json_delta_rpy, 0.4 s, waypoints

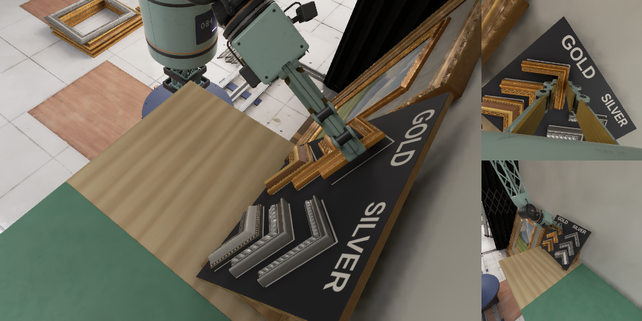R 786 -426 281, 87 0 -50, 36 -71 61, 25. Base. Camera 791 -793 687, -25 47 -85, 81 59 8

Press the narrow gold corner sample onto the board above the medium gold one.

{"arm": {"position": {"x": 14.4, "y": 0.6, "z": -8.0}, "rotation": {"roll": -0.5, "pitch": -0.1, "yaw": -0.4}, "grip": 0.00}, "base": {"forward": 0.0, "left": -0.6, "turn_left": 0.0}}
